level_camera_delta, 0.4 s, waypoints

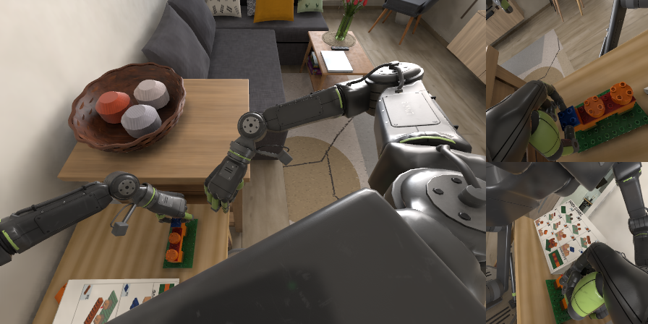R -46 496 166, -14 94 -30, -52 -33 -79, 0, tips 21 44 80, 17 48 125, 6 43 74, -10 40 67, -22 39 60. L -215 637 169, -10 99 -13, -99 -10 -4, 15, tips 16 -26 107, 17 -67 108, 7 -45 63, -10 -43 56, -22 -42 51. Base. Head -26 58. Camera 1423, 0 85 53, 100 0 0

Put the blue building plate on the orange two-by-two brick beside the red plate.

R500500500500500500500t500500500i500499500m500500500r500500500l500500500 L500505500500500500486t500497498i501505498m500500501r500500500l501501500 B500500500
